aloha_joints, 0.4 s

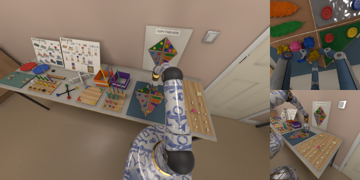R joints -15 58 -2 74 3 48 -34, 613 137 771, 0 1 -100, 70 72 0, 30, tips 0 -25 146, 19 10 146, -20 12 146. Torso joints 503. Base. Camera 12 170 1519, 58 15 -80, 25 -97 0
[-0.259, 1.010, -0.034, 1.292, 0.052, 0.840, -0.592, 0.21, 0.000, -0.025, 0.146, 0.019, 0.010, 0.146, -0.020, 0.012, 0.146, 0.503, 0.000, 0.000, 0.000]

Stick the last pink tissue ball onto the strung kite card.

[-0.251, 0.969, -0.034, 1.315, 0.050, 0.859, -0.598, 0.26, 0.000, -0.028, 0.147, 0.024, 0.014, 0.147, -0.024, 0.014, 0.146, 0.503, 0.000, 0.000, 0.000]
